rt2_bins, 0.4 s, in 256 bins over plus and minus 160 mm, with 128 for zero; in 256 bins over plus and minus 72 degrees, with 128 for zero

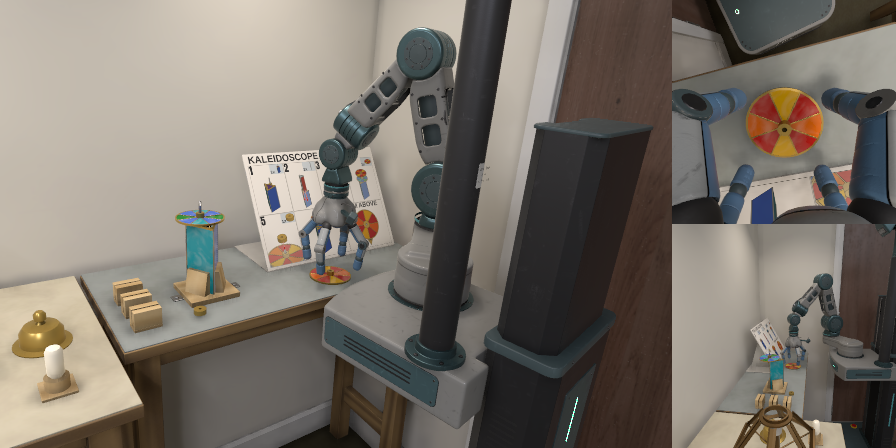R 395 -81 48, -1 0 -100, 92 38 -1, 111, tips 0 -65 158, 65 0 158, 0 65 158, -65 0 158. Base. Camera -386 740 518, 65 -69 -32, -71 -70 7

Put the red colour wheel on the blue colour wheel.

0 128 127 120 128 128 128 79 128 128 128 128 128 128 128 128 128 128 128 128 128 128 128
